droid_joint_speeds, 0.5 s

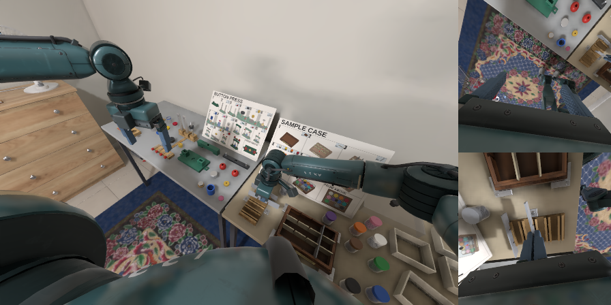R joints 78 13 -106 81 -99 69 -4, 458 -19 862, 0 1 -100, -97 26 0, 2. L joints -26 114 32 117 111 -83 38, 373 338 1128, 0 0 -100, 0 -100 0, 110. Torso joints 474. Base. Head 16 43. Camera 109 23 1407, 71 20 -68, 28 -96 0

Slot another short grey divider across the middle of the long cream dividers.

[0.14, 0.41, -0.17, 0.48, -0.03, -0.11, -1.00, 1.00, 0.01, 0.00, 0.00, 0.00, 0.01, -0.01, 0.00, 0.00, -0.003, 0.000, 0.000, 0.000, 0.00, 0.00]
